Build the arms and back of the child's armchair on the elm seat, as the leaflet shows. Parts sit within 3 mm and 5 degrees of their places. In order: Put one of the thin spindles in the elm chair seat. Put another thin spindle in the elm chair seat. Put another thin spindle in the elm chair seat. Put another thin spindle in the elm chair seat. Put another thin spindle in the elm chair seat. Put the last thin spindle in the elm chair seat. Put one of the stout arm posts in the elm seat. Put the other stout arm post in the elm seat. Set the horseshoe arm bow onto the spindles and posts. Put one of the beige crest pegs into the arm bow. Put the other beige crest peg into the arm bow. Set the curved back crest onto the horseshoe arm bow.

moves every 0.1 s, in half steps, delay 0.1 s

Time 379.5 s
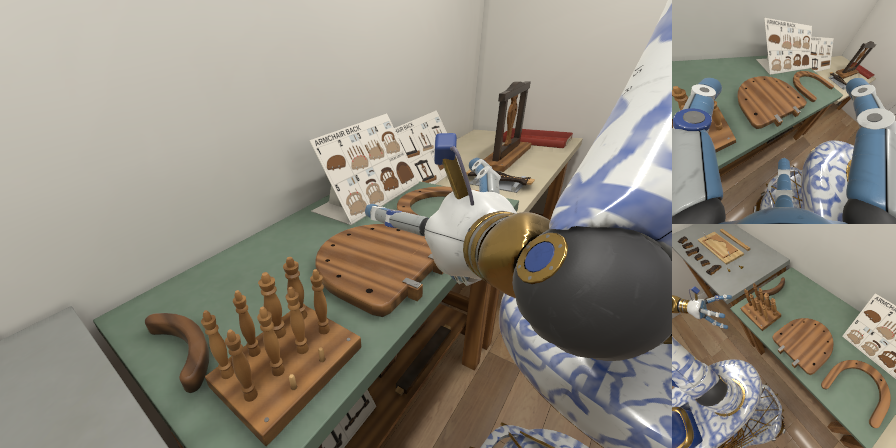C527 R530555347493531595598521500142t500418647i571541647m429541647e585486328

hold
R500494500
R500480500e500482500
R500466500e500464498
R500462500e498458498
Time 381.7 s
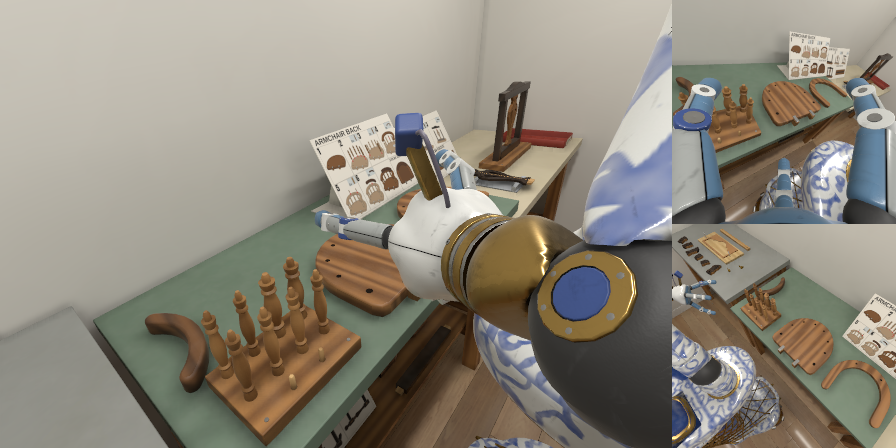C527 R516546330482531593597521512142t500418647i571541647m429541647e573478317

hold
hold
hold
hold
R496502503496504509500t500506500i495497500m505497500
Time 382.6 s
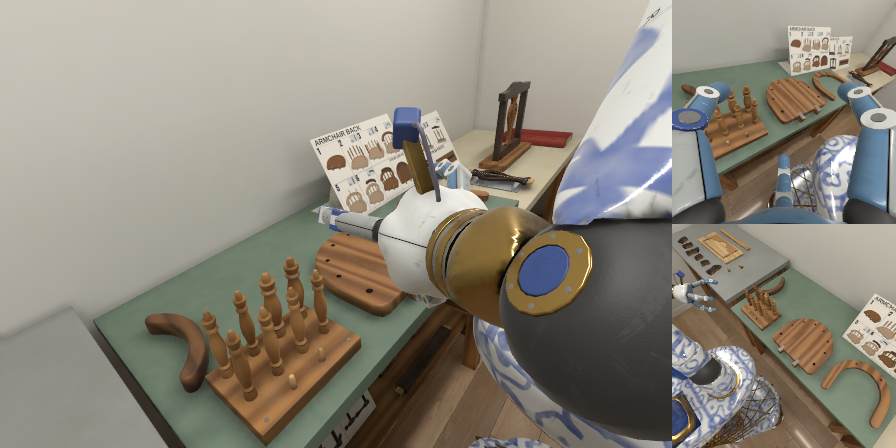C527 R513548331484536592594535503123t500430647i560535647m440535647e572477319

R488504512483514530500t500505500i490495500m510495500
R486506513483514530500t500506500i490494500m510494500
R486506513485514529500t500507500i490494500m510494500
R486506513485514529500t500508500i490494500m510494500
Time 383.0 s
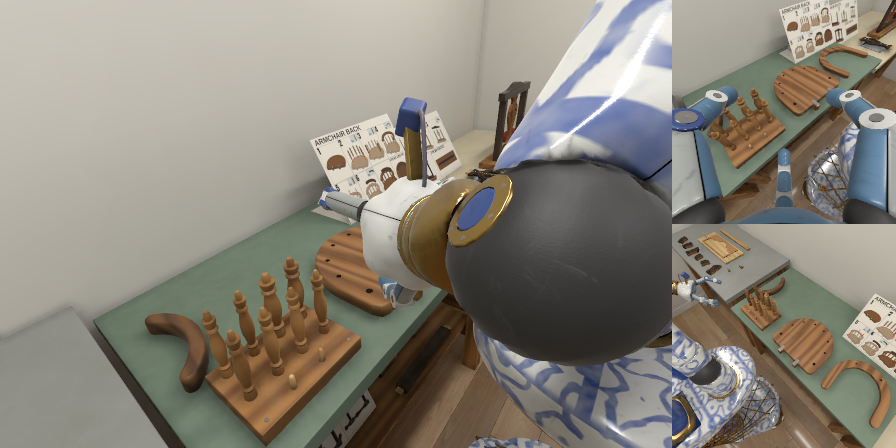C527 R510549333485543589584552489104t500437647i550529647m450529647e572477321

R486506511483514530500t500508500i490494500m510494500
R486504511483514530500t500508500i490494500m510494500
R486504513485516529500t500508500i490494500m510494500
R486506513483516530500t500508500i489494500m511494500
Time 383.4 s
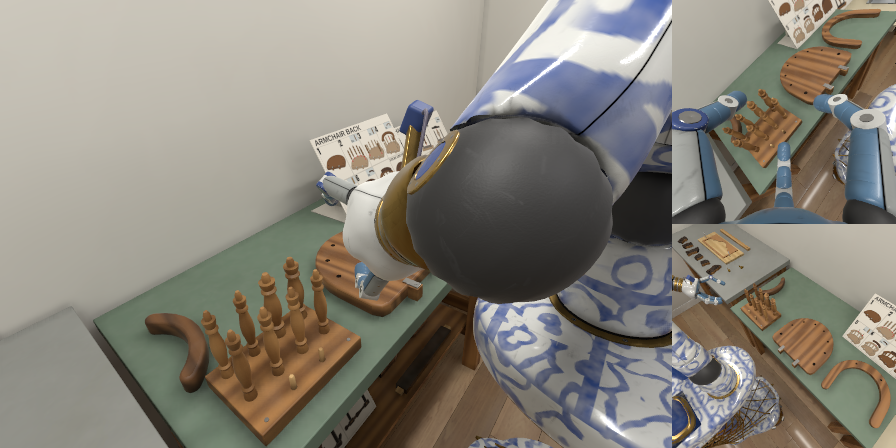C527 R507551336484551584566569470076t500448647i537521647m463521647e573476324

R486506513483516528500t500511500i489494500m511494500
R489506514485518527500t500512500i495497500m505497500
R488506512485518527500t500512500i495497500m505497500
R486508513485518527500t500512500
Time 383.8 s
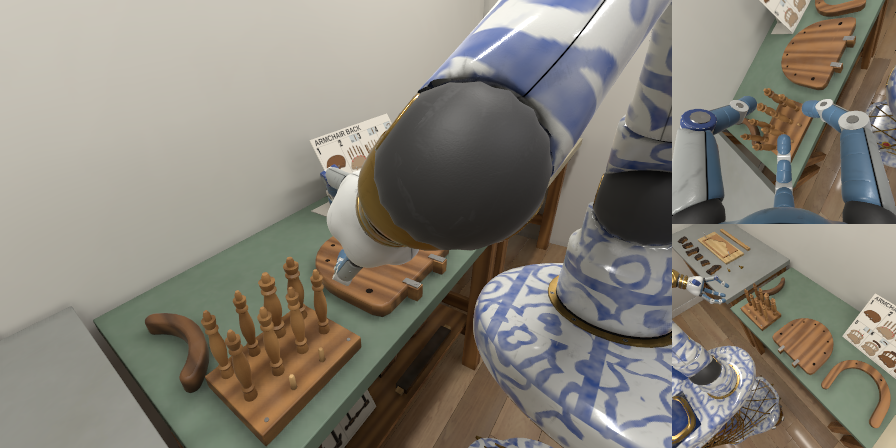C527 R504552339484557580547576455053t500459647i527516647m473516647e574475326

R487508515485520525500t500503499i494496498m506496498
R489506514483520526500t500511496i484491493m516491493
R488506512483520526500t500504500i501500500m499500500
R488506512484522523500t500507499i495497498m505497498
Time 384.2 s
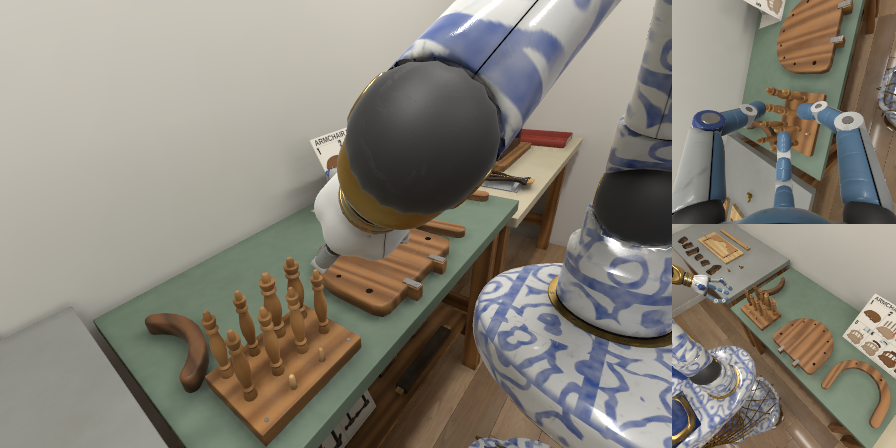C527 R501554342483565574521576438028t500472645i517509643m483509643e574474329

R489506514484522523500t500498502i508505503m492505503
R489508514485522525500t500498501
R489508514484522523500
R489508514484522523500
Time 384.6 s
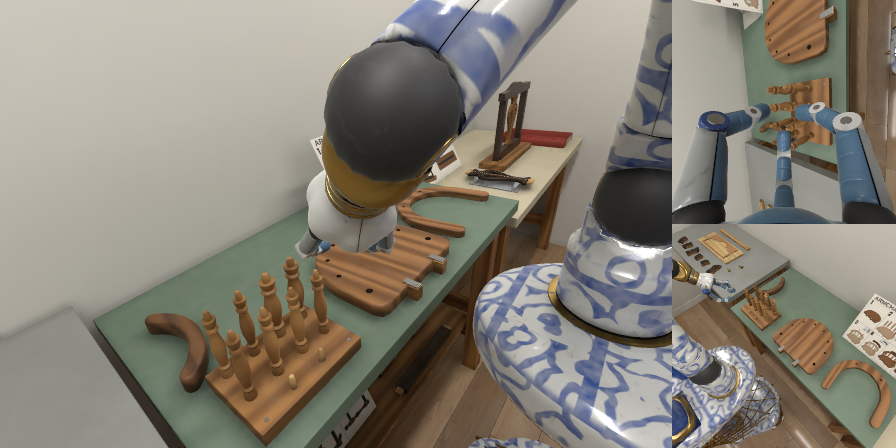C527 R498556345483571569495569428037t500472646i523513646m477513646e574474331

R489508514484524523500
R490508514484524521500
R490508514484524521500
R491506516484524521500
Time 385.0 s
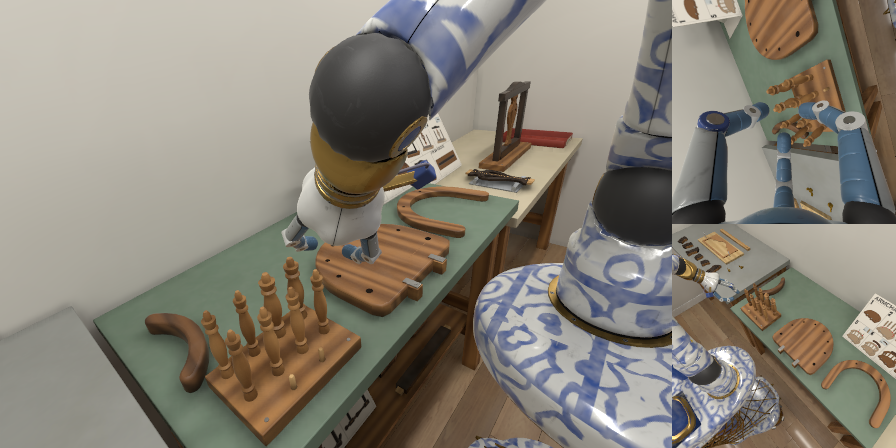C527 R495558347483576563470557423039t500472646i524514646m476514646e574473333

R491508516484524521500
R491508516484526521500
R491508516483526519500
R493508516483526519500
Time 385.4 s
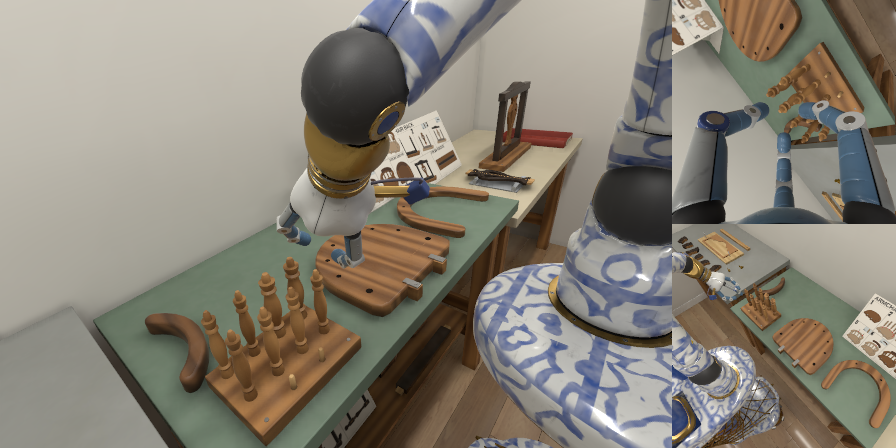C527 R493560351482581556447540425040t500472646i524514646m476514646e574473335

R493510516483526518500
R493510516483528518500
R493508516485528517500e500500498
R495508515485528517500
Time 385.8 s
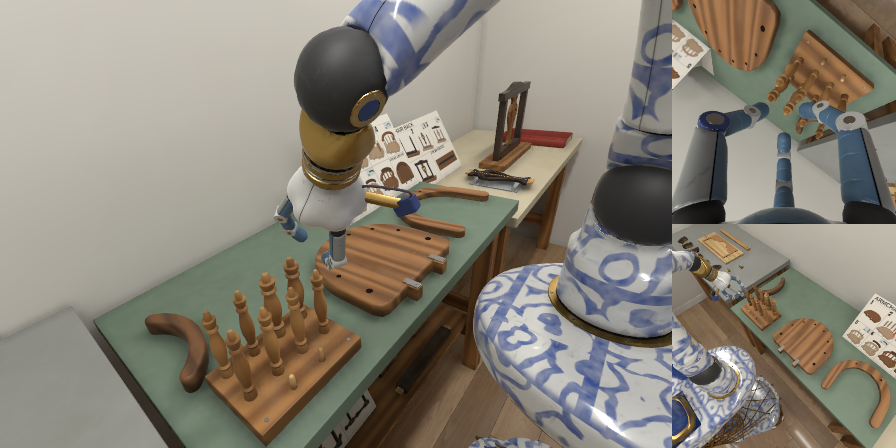C527 R491562354482585550430525433040t500472646i524514646m476514646e574473336

R495510515483528516500
R496510519483528516500
R495510517485528515500
R497510515485530515500
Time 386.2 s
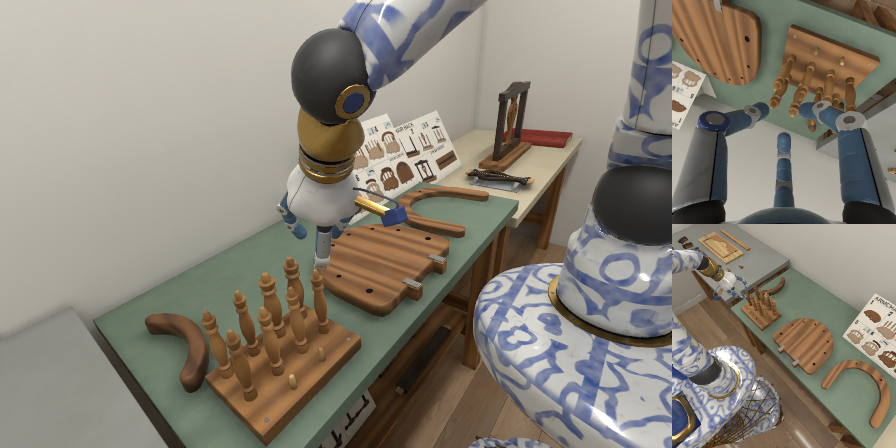C527 R490565357482588543415508448040t500472646i524514646m476514646e574473336

R497510517483530516500
R497508517482530514500
R497510517484530513500
R499510516484528513500
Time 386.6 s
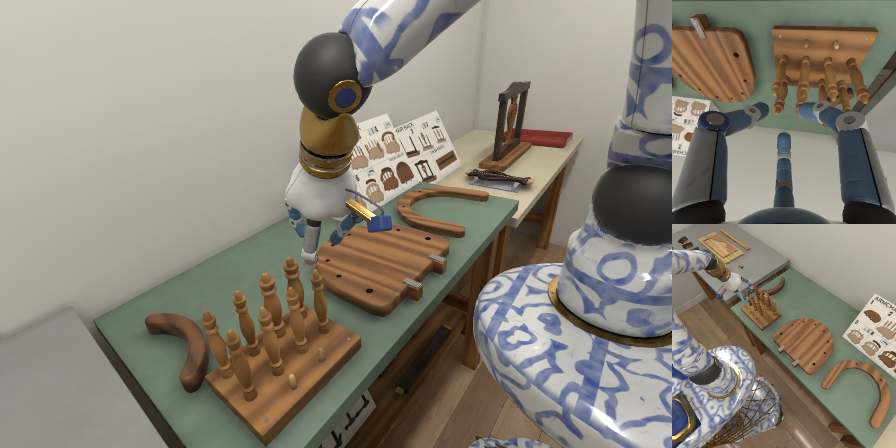C527 R489567361481592536405492470040t500472646i524514646m476514646e574473338

R501510516484530513500
R501510518484530511500
R501510516484530511500
R501510516484530511500
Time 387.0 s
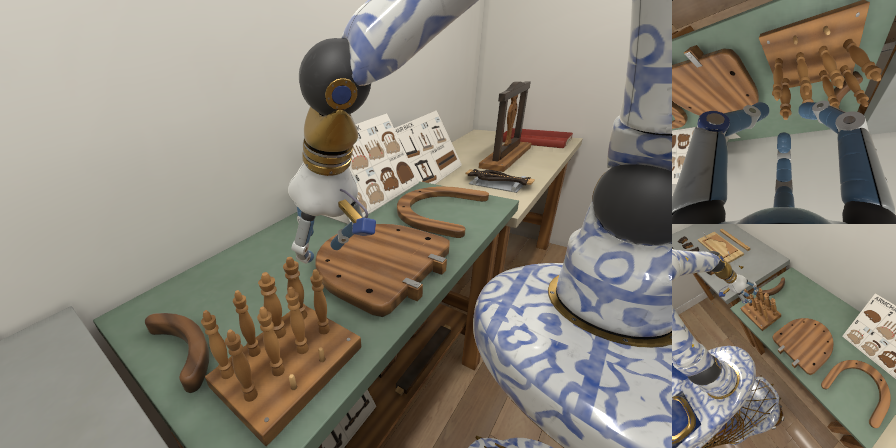C527 R489570365480594528402480498040t500472646i524514646m476514646e573473340

R503510518483530509500
R503510518483532509500
R503510518483532509500
R505510517483532509500
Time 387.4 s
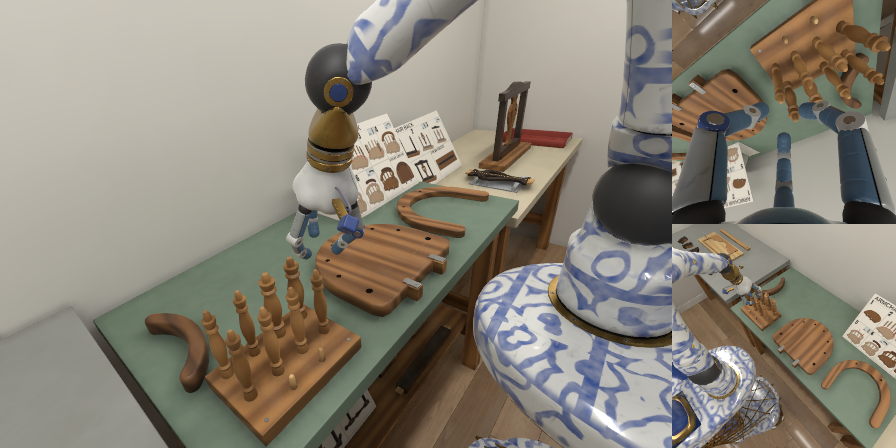C527 R489572368479595521407474524040t500472646i524514646m476514646e572473341

R505510515483530509500
R505510515483530509500
R505510517483532509500
R505512517483532509500
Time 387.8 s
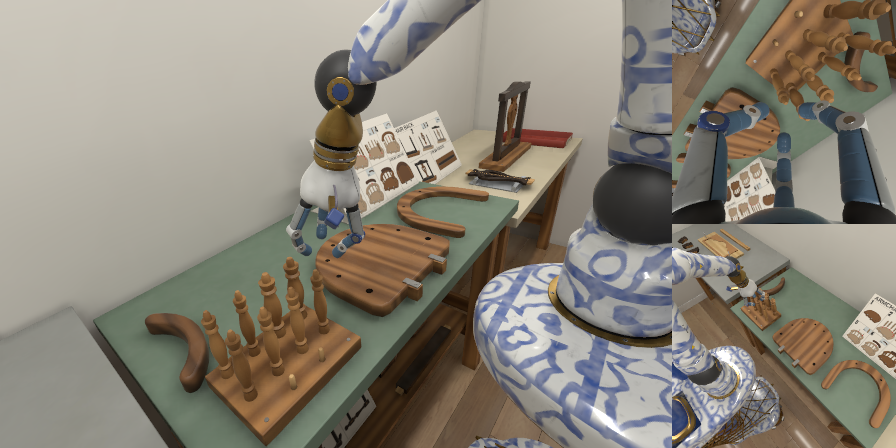C527 R490575371477596515416473546040t500472646i524514646m476514646e572473343

R505512517485530509500
R505508513487524507500
R504506509489518506500
R501502506494510503500
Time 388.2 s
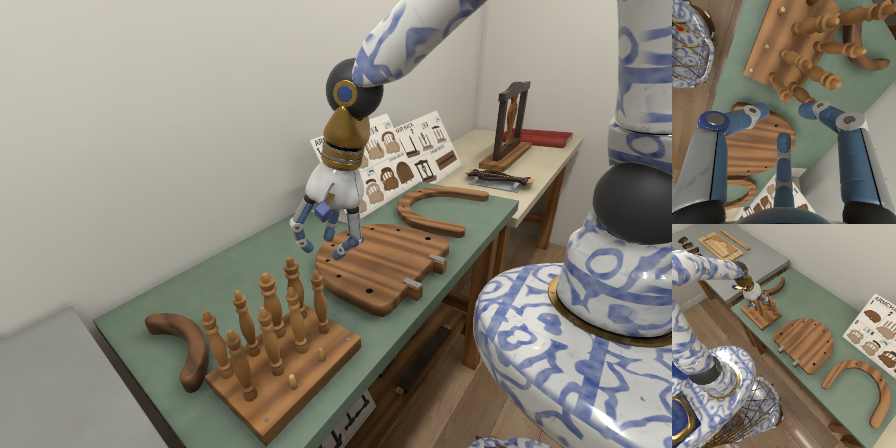C527 R491577374474596509430475567040t500472646i524514646m476514646e571473344

R500500502
hold
hold
R492508502498500492500
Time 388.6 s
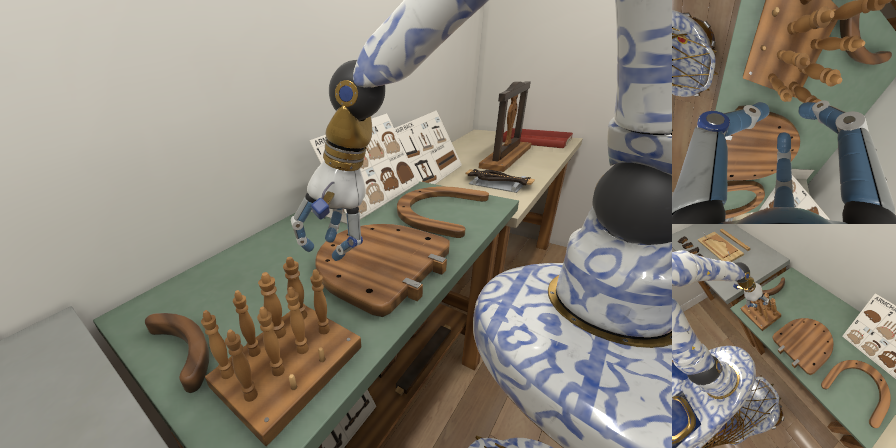C527 R491578375473596508434476571040t500472646i524514646m476514646e571473345

R484518503495500483500
R475526507493500475500e420532485
R471532508492500471500
R474546505493500475500
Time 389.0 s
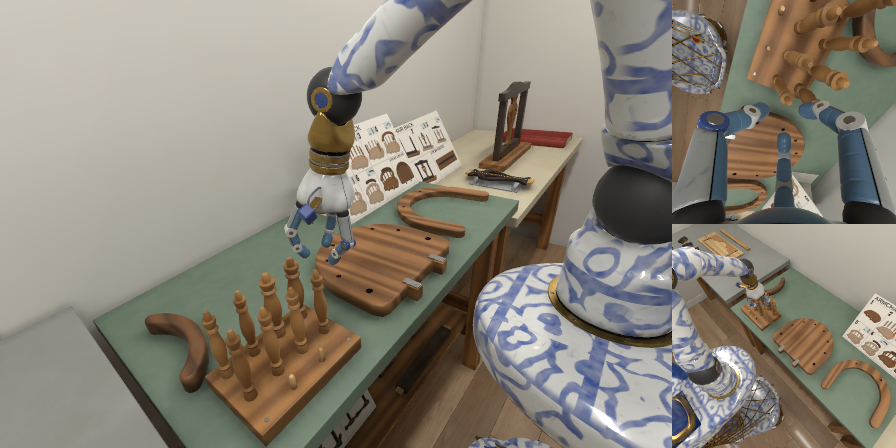C527 R488581376484599505431486571040t500472646i524514646m476514646e561477343

R481556506495500483500
R493554503498500490500
R498548500t500502500i498499500m502499500
R500536500t500508500i494496500m506496500
